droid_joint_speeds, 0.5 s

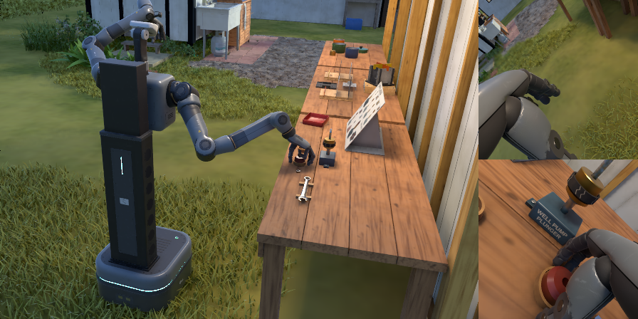R joints -37 32 66 106 32 -80 29, 84 -776 868, -1 -1 -100, 17 -98 1, 66, tips 17 3 124, 27 86 125, 6 86 125, -13 41 59. L joints 98 70 -50 101 85 -98 52, 578 185 1253, 0 0 -100, -100 -1 0, 96, tips 17 13 122, 29 -106 123, 6 -107 125, -18 -107 121. Torso joints 568. Base. Camera -1840 -1071 1719, 87 27 -41, 31 -95 4

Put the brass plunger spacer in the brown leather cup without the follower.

[-0.01, 0.04, 0.04, 0.02, 0.04, -0.06, 0.00, 0.28, 0.000, 0.003, 0.000, 0.000, 0.000, 0.000, 0.000, 0.000, -0.002, 0.000, -0.001, 0.008, 0.00, 0.00, 0.00, 0.00, 0.00, 0.00, 0.00, 0.00, 0.000, 0.000, 0.000, 0.000, 0.000, 0.000, 0.000, 0.000, 0.000, 0.000, 0.000, 0.000, 0.000, 0.000, 0.000, 0.000]
